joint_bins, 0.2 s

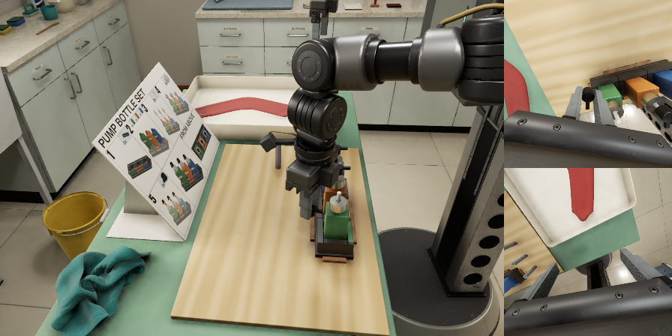R joints 138 26 -126 128 -55 26 -156, 420 -201 274, 0 0 -100, -31 -95 0, 110. L joints 113 54 -121 101 -75 10 -79, 501 433 153, 1 0 -100, -55 -83 0, 21. Torso joints 744. Camera 577 1007 668, 5 -81 -59, -100 -3 -4

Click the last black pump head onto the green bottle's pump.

128 128 128 128 128 128 128 255 150 132 120 160 126 134 180 0 128
